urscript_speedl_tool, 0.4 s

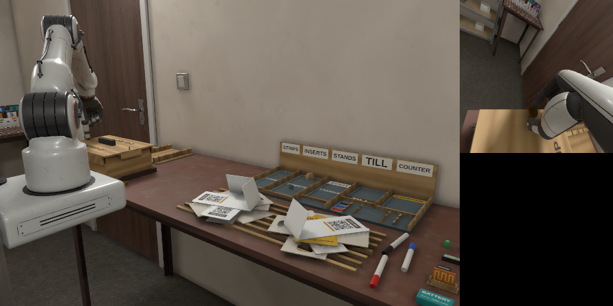R -672 320 1635, 0 100 1, -33 -1 94, 15, tips 20 41 177, 23 92 178, 9 64 98, -14 59 87, -31 58 79. Base. Camera 470, 0 25 97, 100 2 0

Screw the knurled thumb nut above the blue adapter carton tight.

speedl(in_tool([0.000, 0.000, 0.000, 0.00, 0.00, 0.00]), a=5)
rq_move(255)
set_thumb([-0.031, 0.029, 0.000])
set_index([0.031, -0.026, 0.000])
set_middle([0.000, 0.000, 0.000])
set_ring([0.000, 0.000, 0.000])
set_little([0.000, 0.000, 0.000])
set_base([0.000, 0.000, 0.000])
